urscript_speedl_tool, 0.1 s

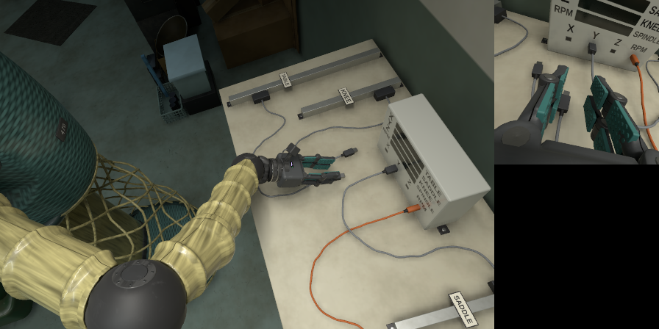R 61 814 420, 89 43 13, 14 -1 -99, 34. Camera 891, -17 86 49, 98 20 0

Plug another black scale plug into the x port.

speedl(in_tool([-0.035, -0.020, -0.006, -0.05, -0.01, 0.02]), a=5)
rq_move(178)
